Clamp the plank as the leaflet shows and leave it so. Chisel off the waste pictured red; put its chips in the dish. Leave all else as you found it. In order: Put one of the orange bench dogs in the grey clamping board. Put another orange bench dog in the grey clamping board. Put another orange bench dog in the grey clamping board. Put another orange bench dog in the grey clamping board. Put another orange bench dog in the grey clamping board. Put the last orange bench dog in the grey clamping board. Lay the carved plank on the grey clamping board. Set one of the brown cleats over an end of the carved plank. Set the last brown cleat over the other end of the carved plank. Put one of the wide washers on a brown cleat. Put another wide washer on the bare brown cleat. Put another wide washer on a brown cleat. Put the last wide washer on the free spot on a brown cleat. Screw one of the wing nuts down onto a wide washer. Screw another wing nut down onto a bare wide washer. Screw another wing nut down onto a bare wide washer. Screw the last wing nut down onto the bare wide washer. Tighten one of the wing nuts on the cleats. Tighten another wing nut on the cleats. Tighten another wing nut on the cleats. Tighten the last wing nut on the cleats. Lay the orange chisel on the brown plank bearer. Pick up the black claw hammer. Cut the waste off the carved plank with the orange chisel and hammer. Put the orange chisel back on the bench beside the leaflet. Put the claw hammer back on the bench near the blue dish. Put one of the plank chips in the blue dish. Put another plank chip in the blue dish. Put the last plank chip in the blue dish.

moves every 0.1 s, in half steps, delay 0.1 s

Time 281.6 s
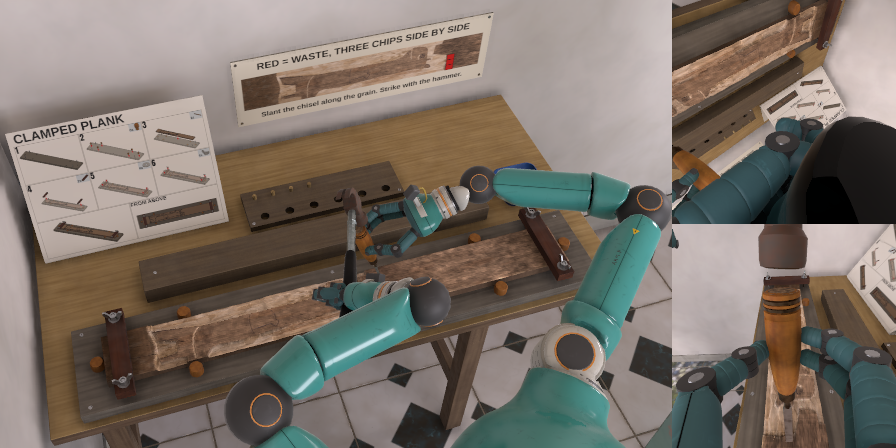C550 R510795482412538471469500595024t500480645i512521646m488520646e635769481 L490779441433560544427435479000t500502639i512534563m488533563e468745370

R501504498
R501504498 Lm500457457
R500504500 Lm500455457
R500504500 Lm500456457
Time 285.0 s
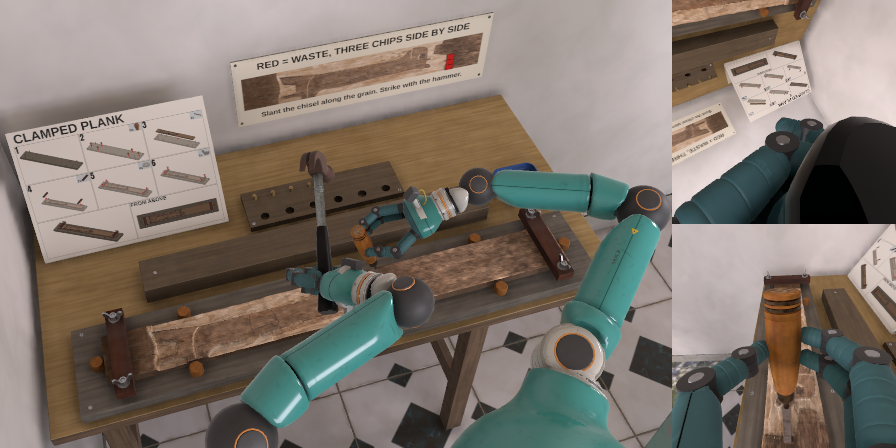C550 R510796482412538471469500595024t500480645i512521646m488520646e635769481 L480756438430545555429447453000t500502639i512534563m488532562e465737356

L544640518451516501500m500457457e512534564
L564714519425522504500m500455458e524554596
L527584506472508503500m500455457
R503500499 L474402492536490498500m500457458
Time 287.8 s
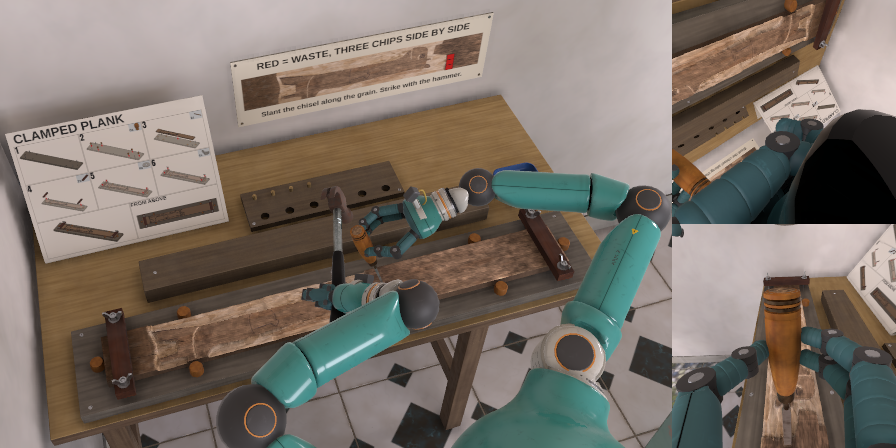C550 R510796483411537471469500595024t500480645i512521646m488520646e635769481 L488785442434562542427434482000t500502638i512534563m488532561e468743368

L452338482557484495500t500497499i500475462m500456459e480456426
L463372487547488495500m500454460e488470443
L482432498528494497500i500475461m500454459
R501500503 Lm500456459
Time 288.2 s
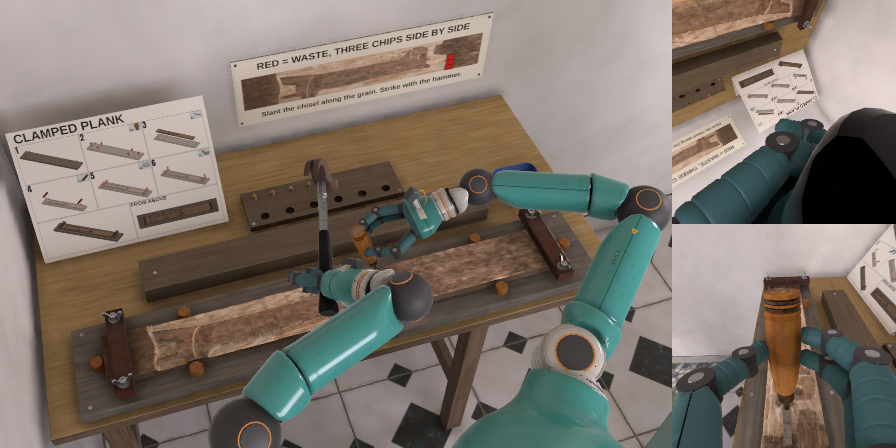C550 R510796482412537471469500595024t500480645i512521646m488520646e634769481 L479757439431548554428446456000t500501637i512534563m488532561e465737357

L501496498t500497500m500457457
Li500476461m500455459
Lm500457459
Lm500457458
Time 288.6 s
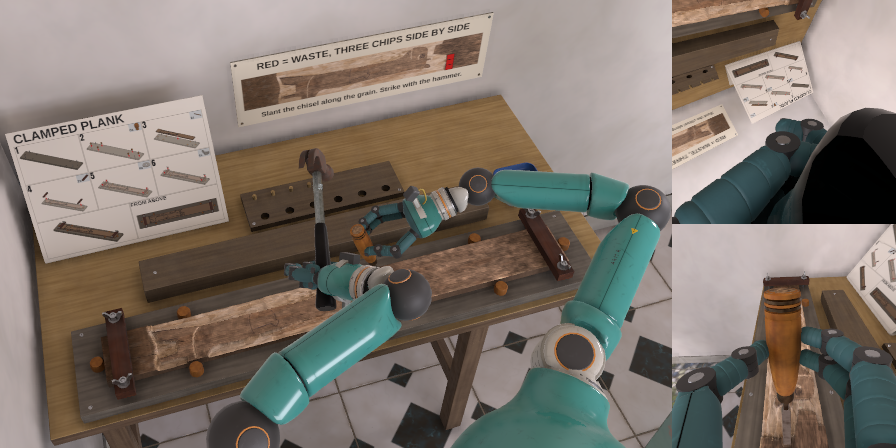C550 R510796483412537471469500595024t500480645i512521646m488520646e634769481 L479756439430547554429446455000t500502638i512534563m488532561e465737357

L500498500506500499500m500455459
Lm500455458
Lm500457459
Lm500458456
L502498501504500498500m500455459
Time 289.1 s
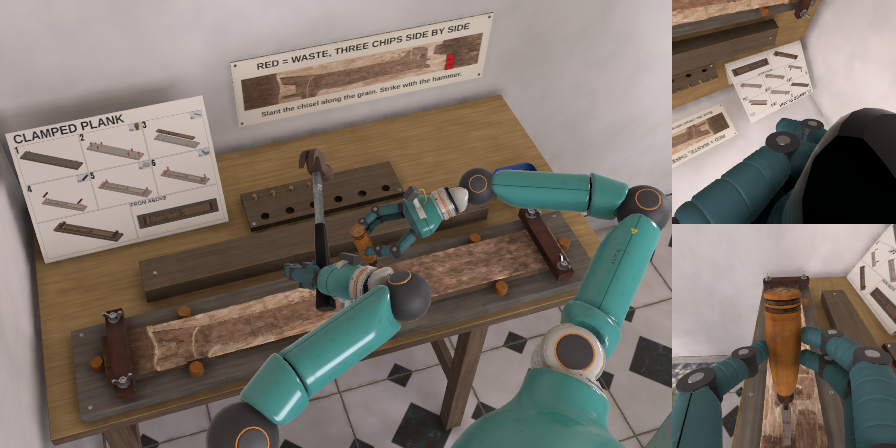C550 R510796483412537471469500595024t500480645i512521646m488520646e634769481 L479756439430546555429447455000t500502638i512534563m488532561e465737356

L503502499m500457459
L532592507471510500500m500457458
L568714517428522502500m500455459e521558597
L547654513t500496499m500455458
L489464498513496499500m500457459
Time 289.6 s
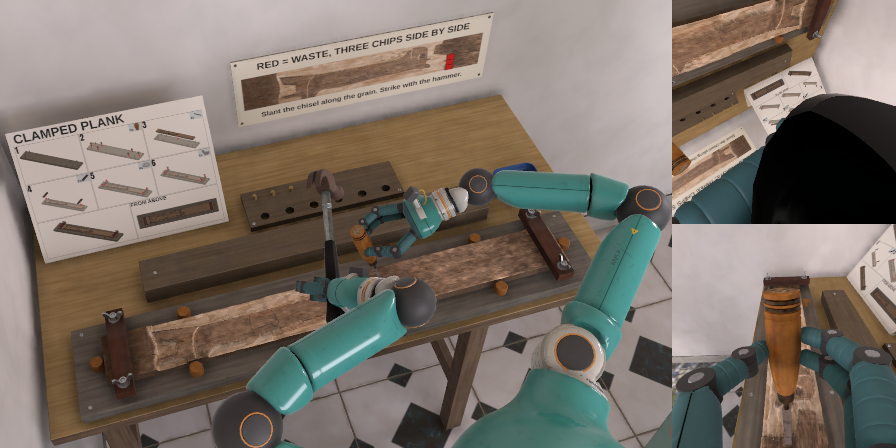C550 R510796483412537471469500595024t500480645i512521646m488520646e634769481 L487785441435562543426435481000t500502638i512534563m488532561e468744369

L456350482551486496500m500455459
L455342481557484495500e485458429
L473406494537490496500m500457459e493476457
L490458500m500458457
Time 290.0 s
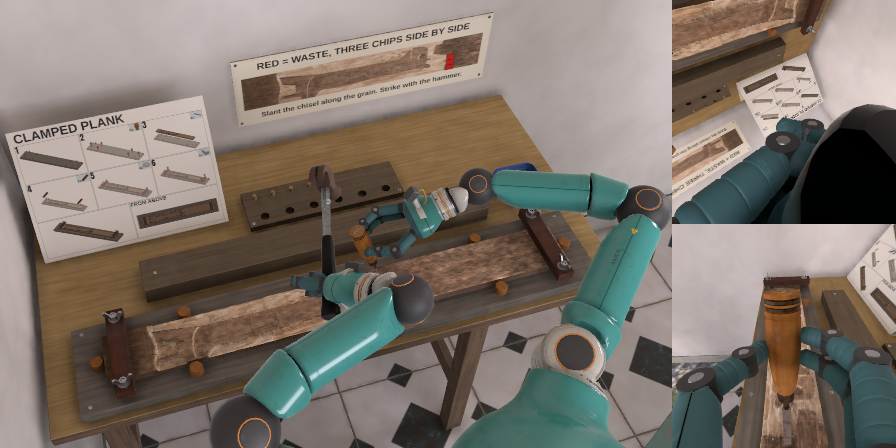C550 R510796482412537471469500595024t500480645i512521646m488520646e634769481 L479758439431549553428445457000t500502639i512534563m488532561e465737357

L500496500m500455459
L500498500504500501500m500457459
hold
Lm500455459
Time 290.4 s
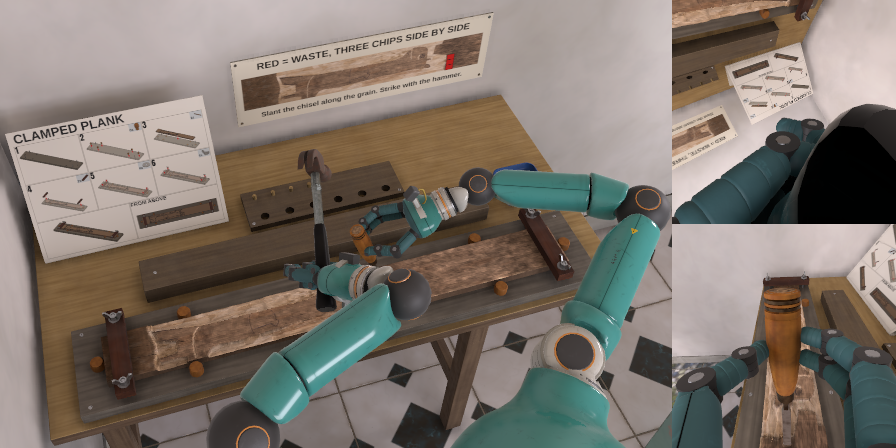C550 R510796483412537471469500595024t500480645i512521646m488520646e634769481 L479757439430547554429446455000t500502639i512534563m488532561e465737357

L504506501501502498500
L535604509466512501500m500457459
L570718518427522504500t500497498i500475461m500457458e524560601
L544636510456514501500i500475462m500454461e516536559
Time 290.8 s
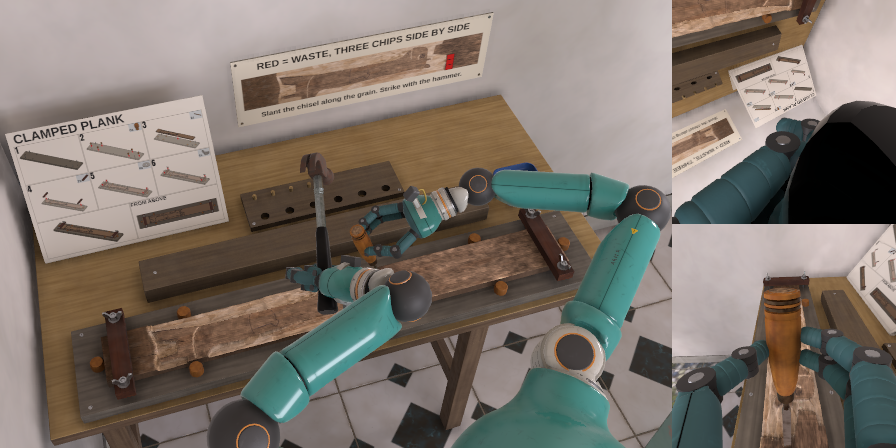C550 R510796482412537471469500595024t500480645i512521646m488520646e634769481 L484772440433556549427439469000t500502639i512534563m488532560e467743367

L486448495520496499500t500498497i500474462m500455461e491482470
Ri500477490m500477490 L455344481554486495500i500474463e480456426
L456344482555484494500t500498498m500453461e483462433
L473412494535490495500t500497498i500475462m500454460e491480460
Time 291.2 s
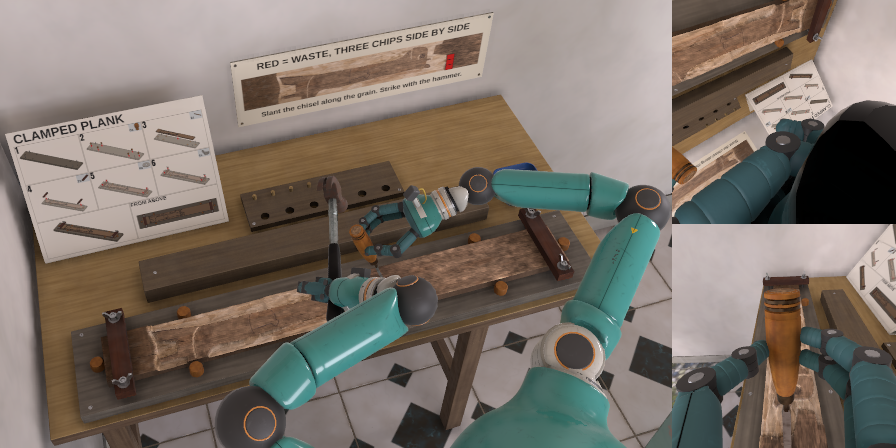C550 R510796482412537471469500595023t500480645i512520646m488520646e634769481 L481764439431552551428442462000t500502636i512534562m488532560e465738359

L492462502517496500500t500496499m500455461
L500498500m500457458
L501494498m500454460
L500500500m500456460
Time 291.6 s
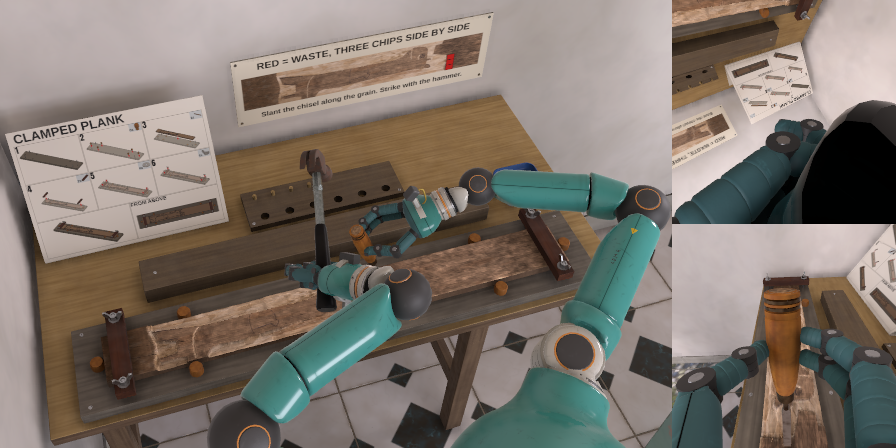C550 R510796483412537471469500595023t500480645i512520646m488520646e634769481 L479757439430547554429446454000t500501636i512534562m488532560e465737357

L503500499t500497500m500457459
R502500501499500502500 L530594509471510500500t500496500i500476461m500455460
L570712518428524502500m500455459e520560596
L549652514450516502500t500496500m500457460e516542566
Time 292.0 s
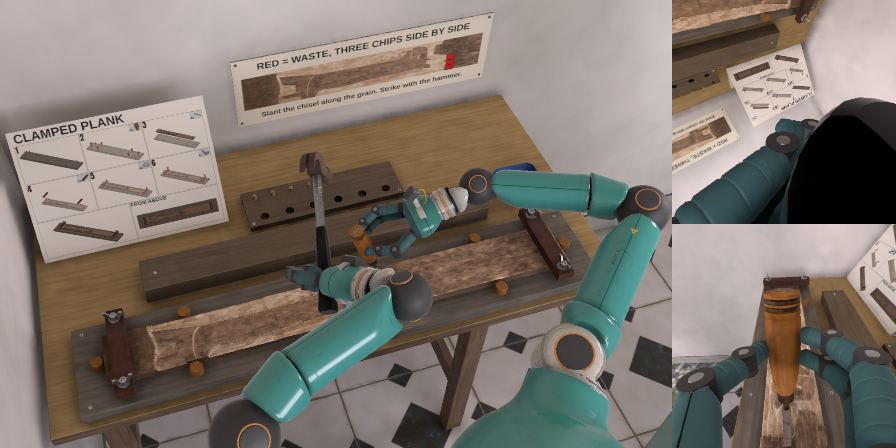C550 R510796482411536471469500595023t500480645i512520646m488520646e635769481 L483771440432555549427440467000t500502638i512534562m488532560e467743367

L489460498516496498500m500458457e494486477
R502500497502500501500 L456350482552486494500m500455460e479456428
L455342481555484494500m500457460e482460430
R500500500 L471404493537490496500m500457459e490478457
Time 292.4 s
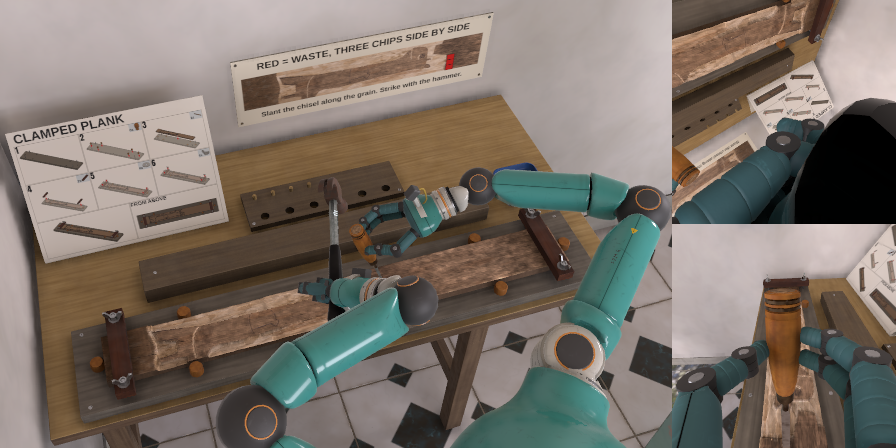C550 R510796483411536471469500595023t500480645i512520646m488519646e635769481 L482765440432552551428442462000t500503639i512534562m488532560e465738359

L490460500m500455460
L500494500m500455459
L501496498504500501500m500457460
Lm500458458
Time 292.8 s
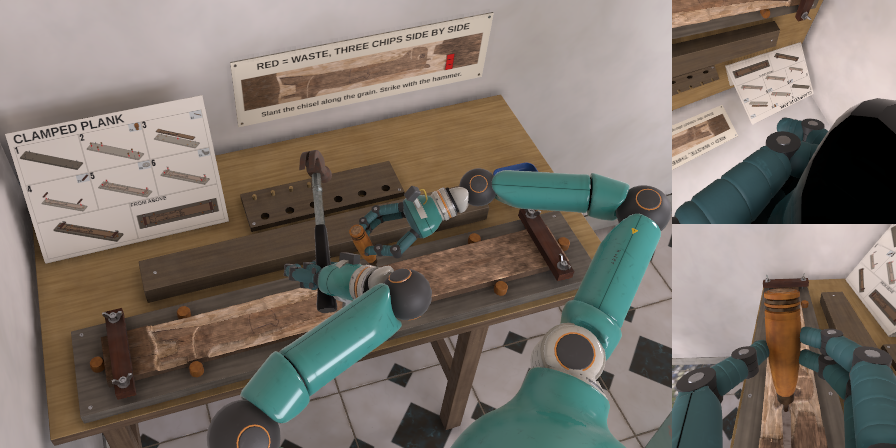C550 R510796483411535471469500595023t500480645i512520646m488519646e635769481 L479757439430547554429447455000t500503639i512534562m488532560e465737357

Lt500496498m500455460
L502502501503500499500i500475462m500456461
L530594509471510500500t500497497
R503500499499500502500 L570718518428522502500i500474463m500453462e519562597
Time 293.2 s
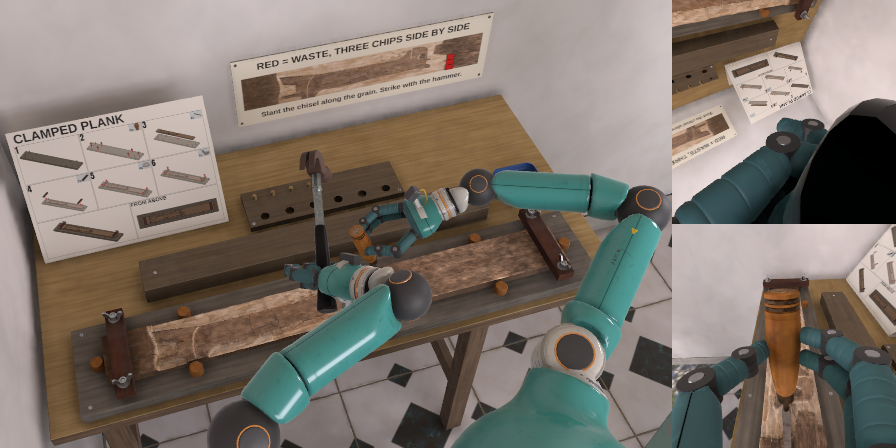C550 R510796483411536471469500595023t500480645i512520646m488519646e635769481 L480758440430548554429445456000t500503639i512534562m488532560e465739360

L549652514451516501500t500498497m500453461e516542566
L492464497514498497500t500498497i500473464m500454463e493488478
Rt500520490i500485495m500484494 L456348482554486495500t500497498i500474463m500456460e480454426
Rt500511495i500491498m500490497 L454342479557484495500m500453462
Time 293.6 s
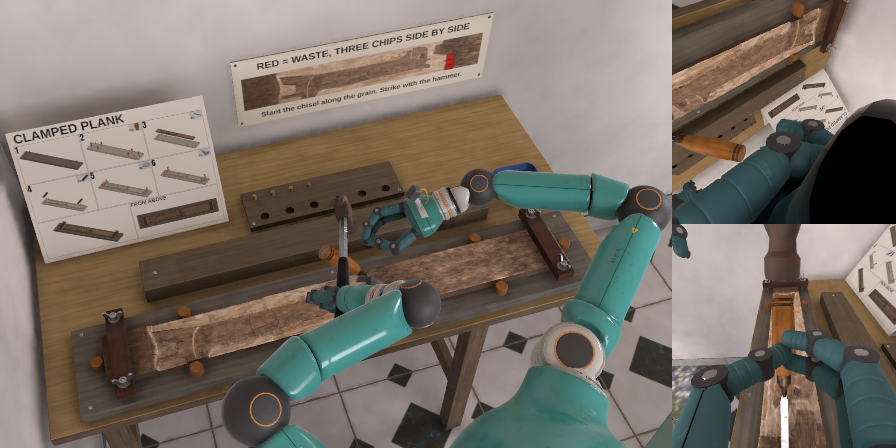C550 R511796483411535471469500595000t500499637i512505640m488504640e635769480 L485774441433556548427438470000t500502636i512533562m488532560e466740362

Rt500490508i500508506m500507506 L471406490537490496500t500497500i500475463m500455462
Rt500490508i500506506m500506506 L490460500m500456461
Rt500493506i500503504m500504504 L499496502i500475462m500454461
Rt500500503i500499502m500499502 L503496499504500501500t500496499m500455460
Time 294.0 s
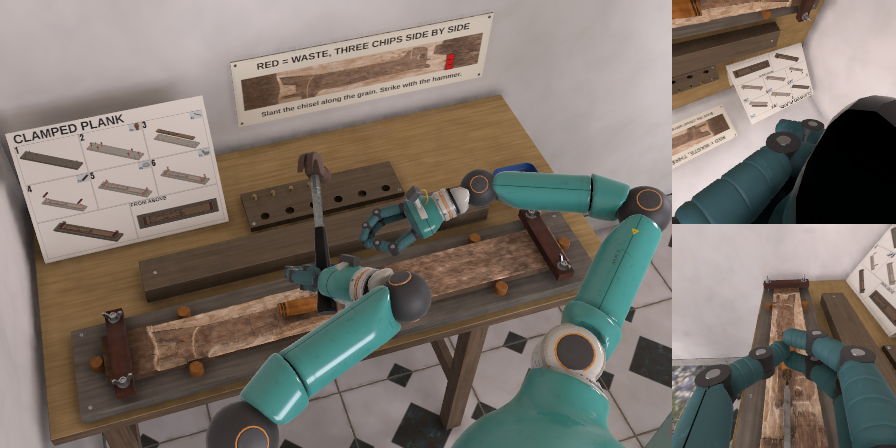C550 R511796483411535471469500595000t500492644i512510646m488509646e635769480 L479757439431547554428447455000t500502636i512533562m488532560e465737357

Rt500503500i500496500m500496500 Li500476462m500456461
Rt500503500i500495500m500495500 Lt500496500m500457458
Rt500507497i500494498m500494498 Lt500495500m500455460
R495504497502500494500t500505497i500497498m500497498 L493496496500500500500t500496500m500457460
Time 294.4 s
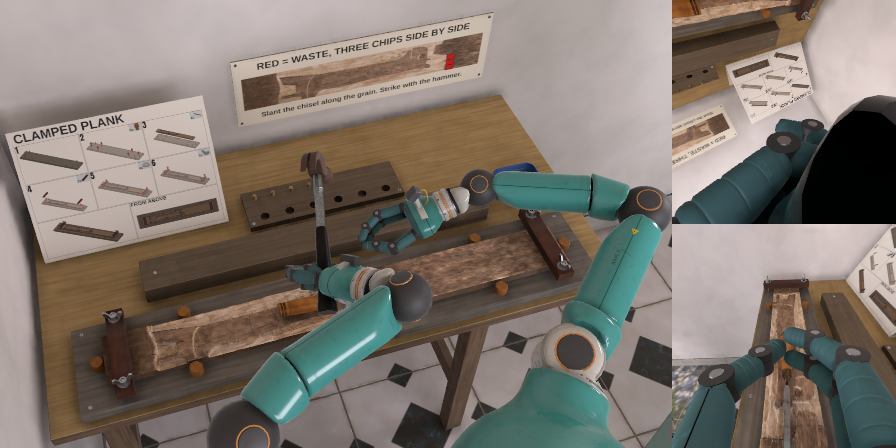C550 R511796483411535471469500595000t500494645i512506647m488506647e635769480 L479757439430547554429447454000t500502637i512533562m488532560e465737357

R481512492506500480500t500493500i500508500m500508500 L480496487t500496500
R465522488511500466500t500479501i500518501m500518501 L464498478m500455460
R451530483514502454500t500479501i500524501m500524501 L450498474
R444536483517504444500t500480501 L441498470m500457460
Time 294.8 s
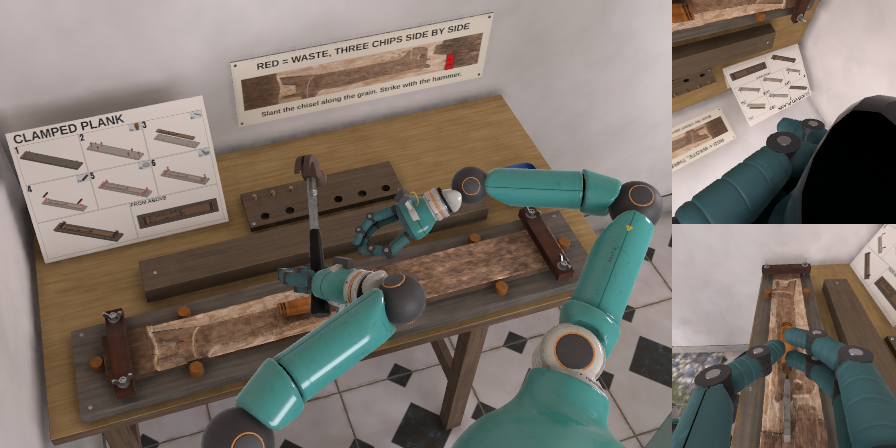C550 R506800481419551473468500595015t500484645i512516646m488515647e625767486 L474757436430547554429446455000t500503639i512533561m488532560e460739351

R438538484520504439500t500489500 L434498465507500497500m500458458
R434540484521504437500i500504500e343464524 L432498461m500455460e465518430
R431540480519504436500 L429498459m500457460
R434540479519504436500 L430498460
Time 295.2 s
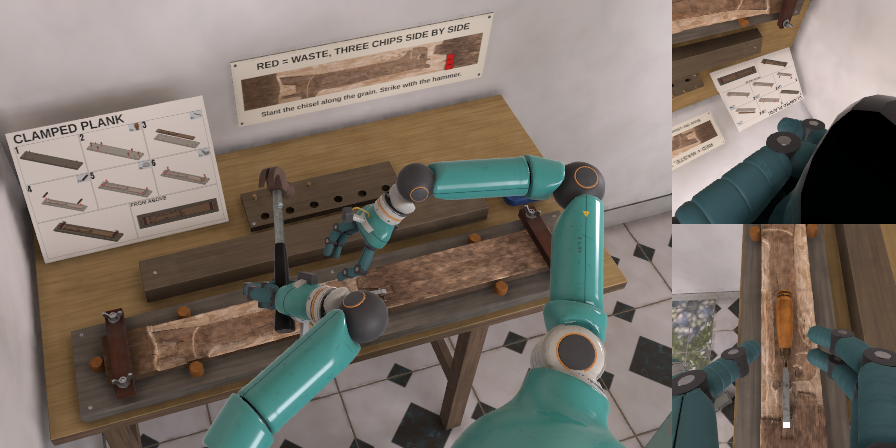C550 R493809477450585484470500595043t500469645i512530647m488530647e592761491 L459757429430547554429447455000t500503639i512533561m488532560e453743337

R437542479520502439500 L437498465m500455460
R443538481518502445500 L445496470
R458530484514502459500 L460496477m500457460
R472520488509500472500 L474496485m500458458
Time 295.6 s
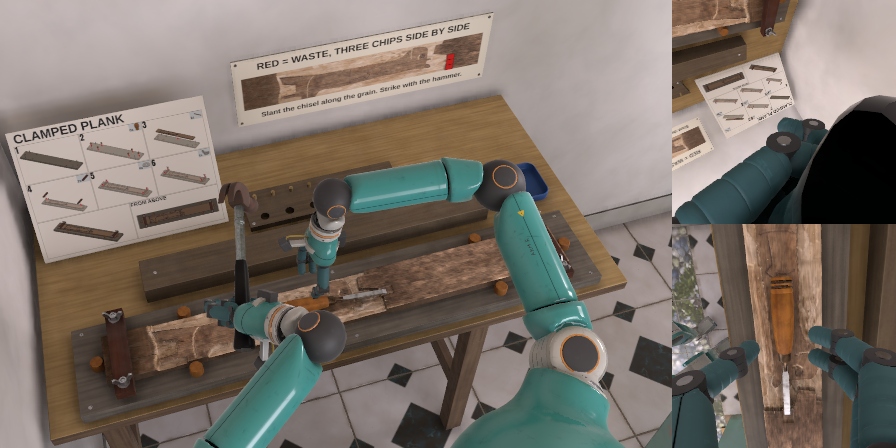C550 R481819474491600497472501596044t500469645i512530647m488530647e558758482 L446757421430547554429447455000t500503639i512533561m488532560e449747326

R487510494505500486500 L490498493500500500500m500455460
L499496497503500499500m500457460
R502500501
Lm500455460
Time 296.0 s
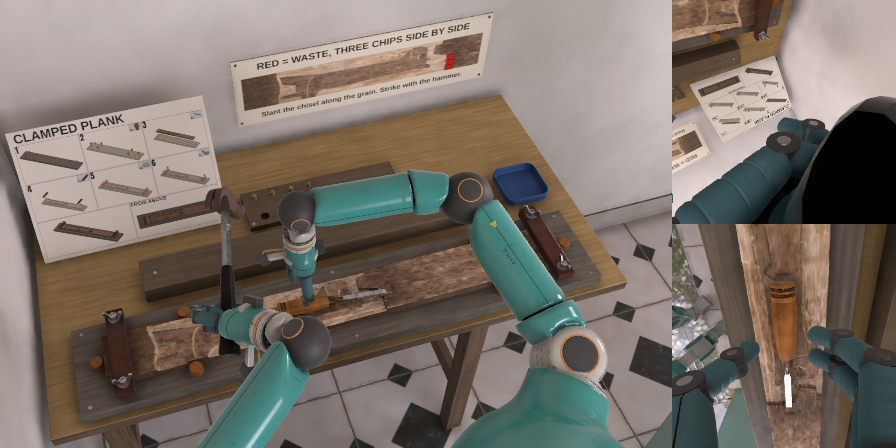C550 R478821473500600500472500596044t500469645i512530647m488530647e553759480 L443757420430547554429446455000t500503639i512533561m488532560e448748325

hold
Lm500457460
R500506500 Lm500458458
R498522499e500502500 Lm500455460
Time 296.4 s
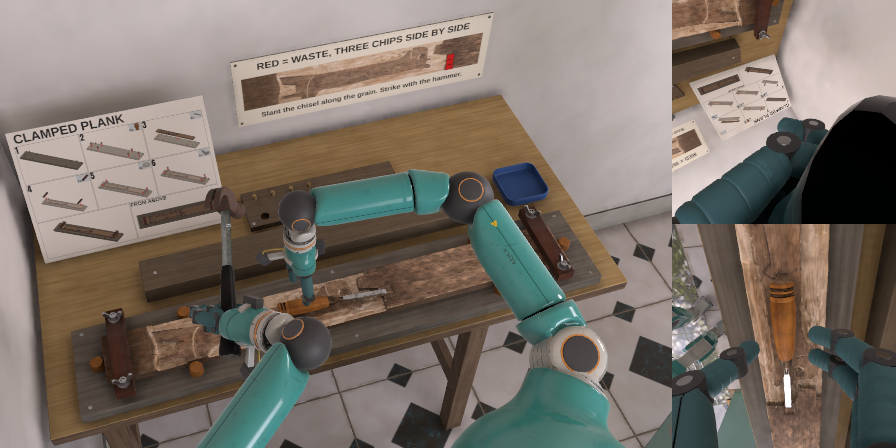C550 R478821473500600500472500596044t500469645i512530647m488530647e553759480 L443757420430547554429446455000t500503639i512533561m488532560e448748325

R498540499 Lm500457460
R498550499501500503500
R501552498 Lm500455460
R500544500 L502496501506500499500
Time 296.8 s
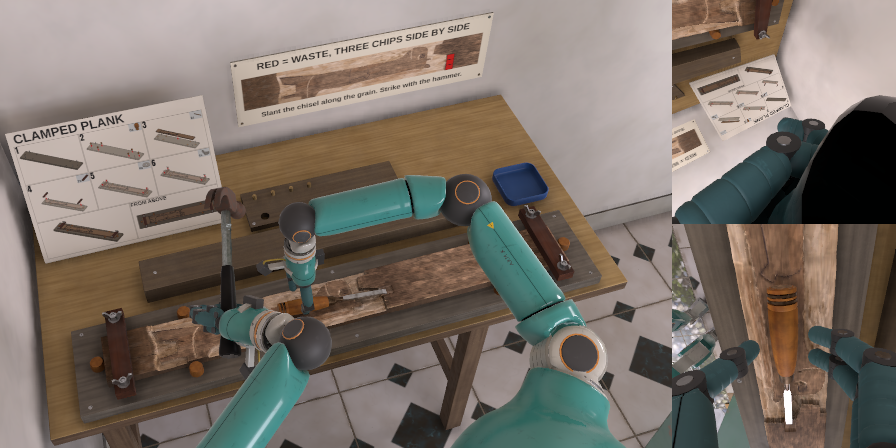C550 R478831473499600500472500596044t500469645i512530647m488530647e553762481 L443757420430547554429446455000t500503639i512533561m488532560e448748325

R500532500 Lm500457460
R500516500 L501498498504500498500m500458458
Lm500455460
Lm500457460
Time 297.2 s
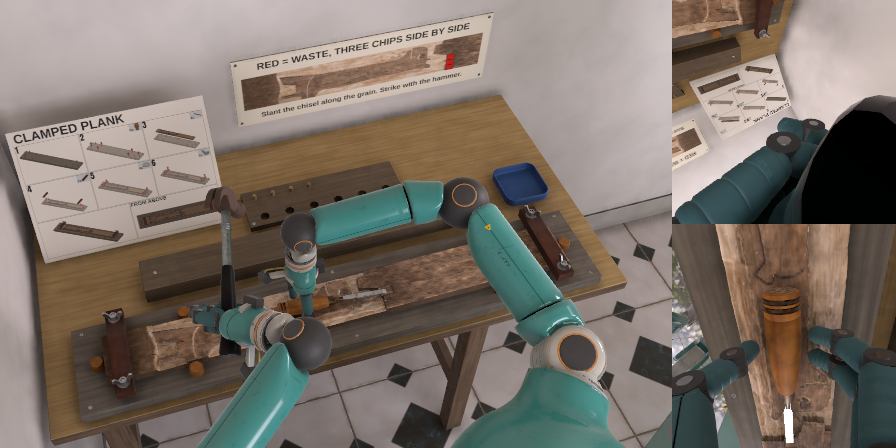C550 R478835473499600500472500596044t500469645i512530647m488530647e552765482 L443757420430547554429447455000t500503639i512533561m488532560e448748325

hold
Lm500455460
hold
Lm500457460
R500498500 Lm500458458
Lm500455460
Lm500457460
hold
Rt500501500i500498500m500498500 Lm500455460
R501500498t500504499i500497499m500497499
R501504498t500501500i500499500m500499500 Lm500457460
R501504498t500504500i500495500m500495500 Lm500458458
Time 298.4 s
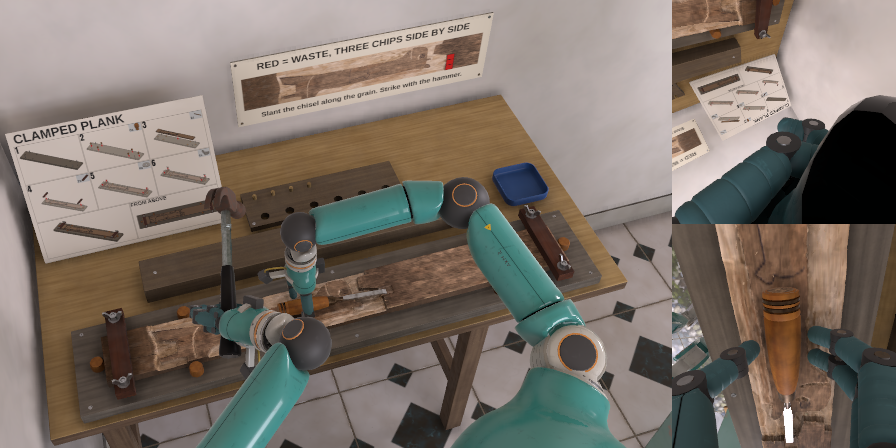C550 R478835472499600500472500596040t500471645i512528646m488528646e552765482 L443757420430547554429447454000t500503639i512533561m488532560e448748325

Rt500504500 Lm500455460
Rt500504500i500495500m500495500 Lm500457460
Rt500504500i500495500m500495500
Rt500504500i500495500m500495500 Lm500455460
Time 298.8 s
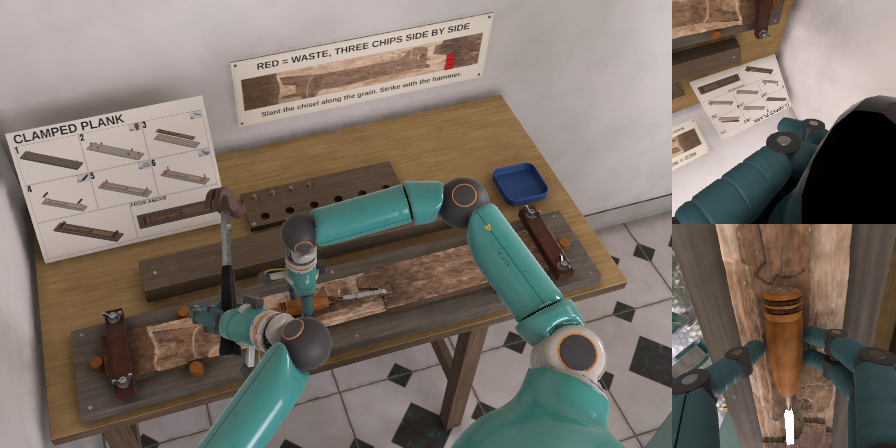C550 R478836472499600500472500596032t500475645i512523646m488524646e552765482 L443757420430547554429447454000t500503639i512533561m488532560e448748325

Rt500504500i500495500m500495500
Rt500502500i500498500m500498500 Lm500457460
Rt500514495i500490496m500490496 Lm500458458
Rt500525489i500482493m500482493 Lm500455460
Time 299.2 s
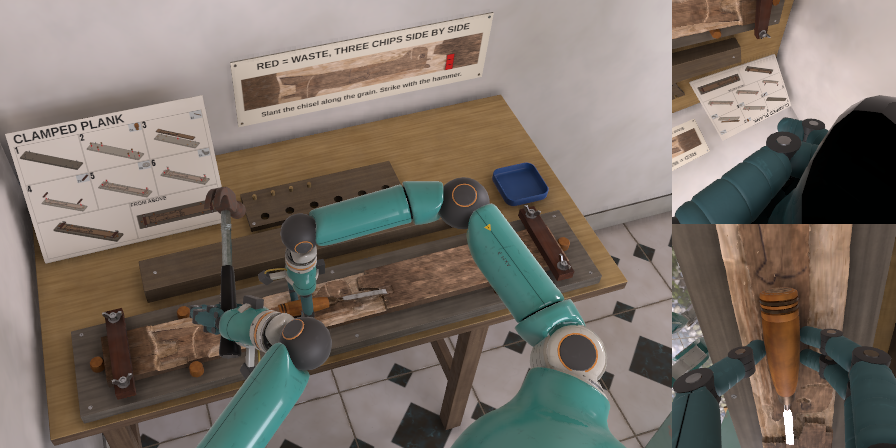C550 R478836472499600500472500596028t500476646i512521647m488521647e552765482 L443757420430547554429447454000t500503639i512533561m488532560e448748325

Rt500530485i500478490m500477490 Lm500457460
Rt500529486i500479491m500478491
Rt500529486i500477491m500477491 Lm500455460
hold
Lm500457460
Lm500458458
R501486498 L512498503503500499500m500455460
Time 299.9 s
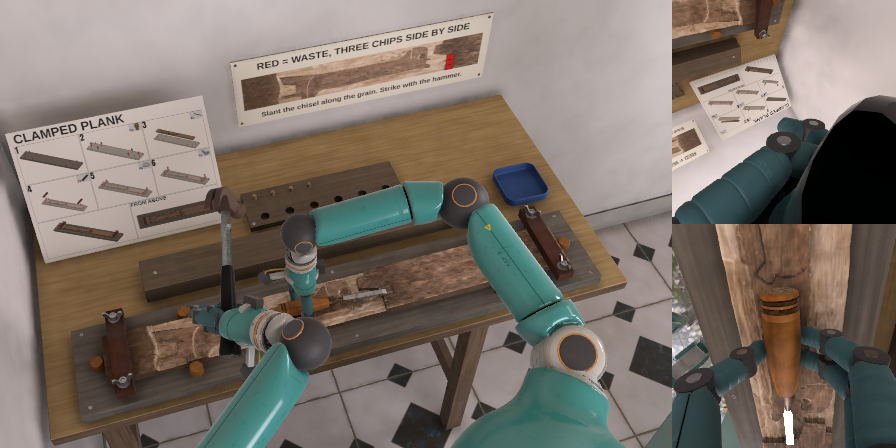C550 R478836472499600500472500596024t500478645i512520646m488520646e552765482 L443757420430547554429447454000t500503639i512533561m488532560e448748325

R503470499 L525502510498502499500m500457460
R506450502497498512500 L541506518493502500500e514482533
R512434503489498527500e568474524 L555506525490504500500m500455460e519476547
R524422507485498540500e602474535 L566508531491504499500e521478555
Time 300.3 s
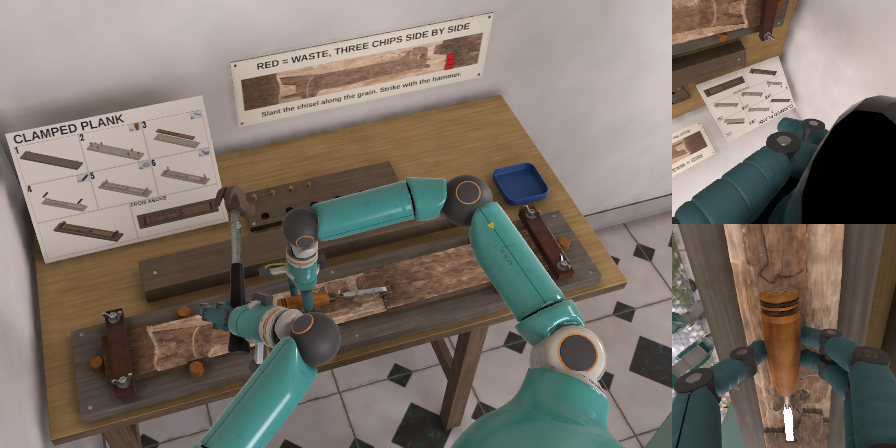C550 R478828472493600498471500596024t500478645i512519646m488520646e559761484 L449759423431549553428444458000t500503639i512533561m488532560e451745332

R534412511482498548500e627486538 L572510532491504499500m500457460e523480562
R545412511480498554500e645502533 L570512533491504499500m500458458e528482562
R555416515480498559500e658514523 L571510534491506499500m500455460e532482563
R567426519481498560500 L572510532491506499500m500457460e536482561
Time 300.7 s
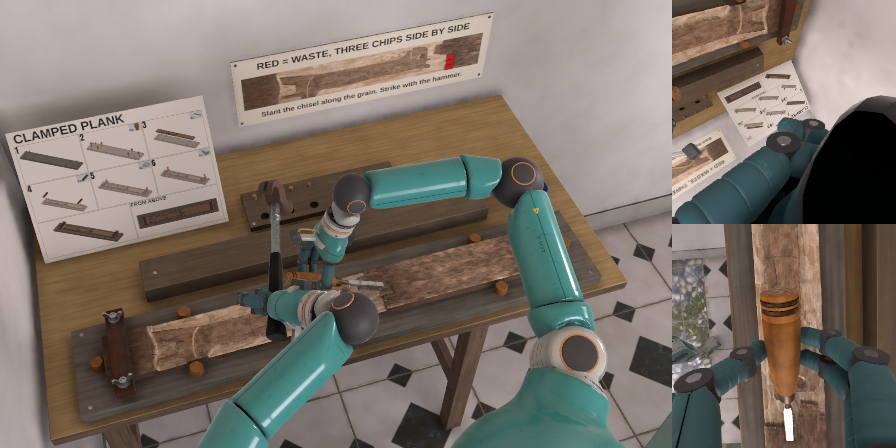C550 R486809474457589485470502595024t500478645i512519646m488520646e590761491 L464762430432554550427440466000t500503639i512533561m488532560e457740346

R575436522481498560500 L571512531491506499500
R581448523480498561500 L565512529493504500500m500455460
R581458526480500559500 L559508528493504500500
R569468523483500549500 L546506521496502499500m500457460
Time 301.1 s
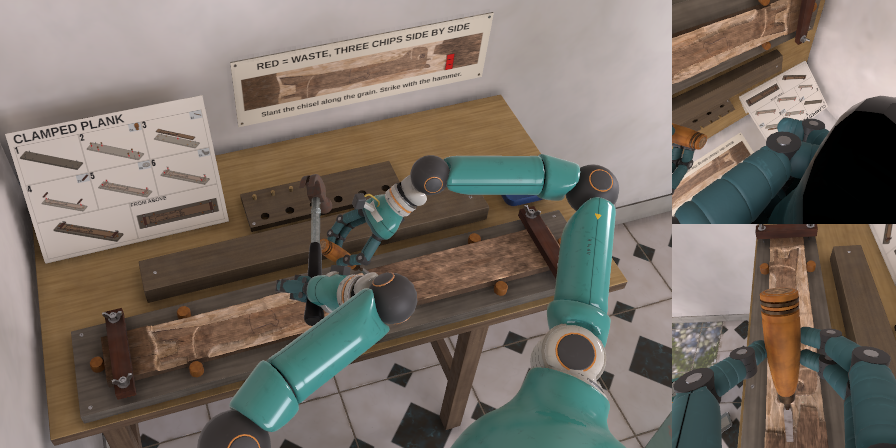C550 R501796479423558473468502595024t500478645i512519646m488520646e624767486 L479765437434558547427437475000t500503639i512533561m488532560e465738359

R551478518490500537500 L533504515498502499500m500458458
R528488509494500520500 L519502508m500455460
R511494502 Lm500457460
hold
